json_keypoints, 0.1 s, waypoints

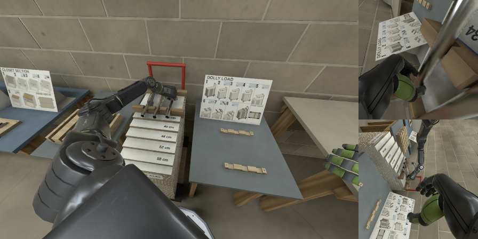R 384 -163 385, 64 45 -63, -45 88 17, 57, tips 15 11 124, 21 83 125, 3 82 126, -12 82 122, -28 84 110. L 575 508 145, 50 30 -81, -52 85 0, 9, tips 16 -30 124, 16 -63 125, 7 -45 63, -10 -42 56, -22 -41 51. Base. Head 39 46. Camera 85 52 635, 54 44 -72, 63 -78 0
{"right": {"points": [308.0, -216.6, 460.2, 401.3, -196.6, 378.0, 367.2, -129.3, 391.3], "thumb": [15.5, 10.7, 124.3], "index": [21.3, 82.7, 125.4], "middle": [3.4, 82.0, 125.8], "ring": [-12.4, 82.4, 121.8], "little": [-27.6, 84.4, 109.5]}, "left": {"points": [514.1, 471.8, 242.3, 567.0, 520.5, 145.1, 582.1, 495.6, 145.2], "thumb": [15.7, -29.7, 123.6], "index": [15.6, -62.8, 124.9], "middle": [6.9, -44.8, 62.8], "ring": [-10.3, -42.0, 56.1], "little": [-21.8, -41.5, 51.3]}, "base": [0.0, 0.0, 0.000], "head": [0.680, 0.799]}

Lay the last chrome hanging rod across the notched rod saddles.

{"right": {"points": [307.4, -216.1, 460.6, 400.9, -196.8, 378.5, 366.9, -129.6, 391.1], "thumb": [15.6, 10.2, 124.5], "middle": [3.4, 82.2, 125.8], "ring": [-12.3, 82.6, 121.8], "little": [-27.1, 83.8, 109.5]}, "left": {"points": [513.3, 471.2, 233.5, 569.4, 516.6, 137.1, 579.8, 499.5, 137.2], "thumb": [16.6, -46.1, 118.2], "index": [18.3, -44.5, 118.4], "middle": [6.9, -44.3, 63.1], "ring": [-10.5, -42.3, 55.8], "little": [-21.1, -40.4, 52.4]}, "base": [-0.1, 0.1, 0.001], "head": [0.673, 0.799]}
